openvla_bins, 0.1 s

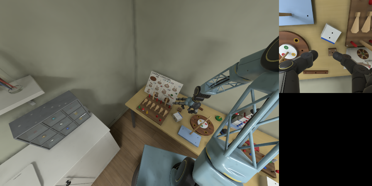R 447 157 879, 1 59 81, -72 -55 41, 37, tips 0 -31 176, 30 124 157, 0 29 178, -30 124 157. Base. Camera 1759, 0 -68 -73

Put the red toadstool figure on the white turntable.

111 126 133 129 135 133 62 128 128 128 128 128 128 128 128 128 128 128 128 128 128 128
